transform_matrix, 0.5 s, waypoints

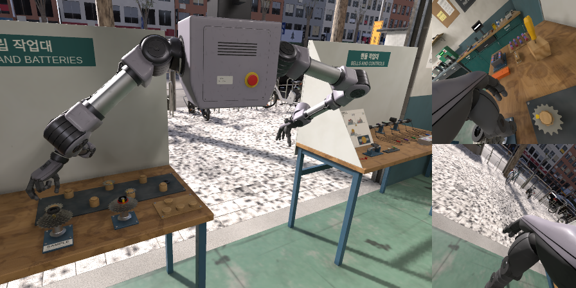R 371 -510 202, 0 0 -100, 100 0 0, 96, tips 15 -12 123, 26 105 124, 5 106 125, -16 106 122, -40 102 103. L 225 644 133, -1 2 -100, 44 -90 -2, 54, tips 15 -13 124, 24 -81 126, 5 -81 125, -11 -40 66, -27 -38 59. Base. Camera -837 321 666, 89 -31 -33, -32 -95 3
right matrix: 0.000 1.000 0.000 0.371 1.000 0.000 0.000 -0.510 0.000 0.000 -1.000 0.202; gripper: 0.096; thumb: 0.015 -0.012 0.123; index: 0.026 0.105 0.124; middle: 0.005 0.106 0.125; ring: -0.016 0.106 0.122; little: -0.040 0.102 0.103
left matrix: 0.898 0.439 -0.012 0.225 0.439 -0.898 0.016 0.644 -0.004 -0.019 -1.000 0.133; gripper: 0.054; thumb: 0.015 -0.013 0.124; index: 0.024 -0.081 0.126; middle: 0.005 -0.081 0.125; ring: -0.011 -0.040 0.066; little: -0.027 -0.038 0.059
base: 0.000 0.000 0.000

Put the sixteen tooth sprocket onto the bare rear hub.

left matrix: 0.992 -0.125 0.003 0.259 -0.125 -0.992 0.017 0.645 0.001 -0.017 -1.000 0.130; gripper: 0.076; thumb: 0.015 -0.001 0.124; index: 0.025 -0.093 0.126; middle: 0.005 -0.093 0.125; ring: -0.012 -0.040 0.066
